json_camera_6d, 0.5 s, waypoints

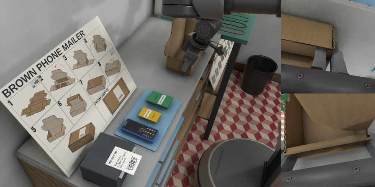R 234 -212 1154, -35 94 1, -89 -33 31, 108. L 179 -105 1023, -25 59 77, -45 63 -63, 9. Base. Camera 1524, 2 -72 -70
{"right": {"position": [0.234, -0.212, 1.154], "rotation": [-0.295, -0.101, -0.950, -0.891, -0.331, 0.311], "gripper": 0.108}, "left": {"position": [0.179, -0.105, 1.023], "rotation": [0.857, 0.504, -0.111, -0.453, 0.632, -0.628], "gripper": 0.009}, "base": [0.000, 0.000, 0.000]}

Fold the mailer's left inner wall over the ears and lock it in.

{"right": {"position": [0.235, -0.213, 1.156], "rotation": [-0.294, -0.103, -0.950, -0.891, -0.332, 0.311], "gripper": 0.108}, "left": {"position": [0.180, -0.107, 1.024], "rotation": [0.857, 0.504, -0.113, -0.453, 0.628, -0.633], "gripper": 0.007}, "base": [0.000, 0.000, 0.000]}
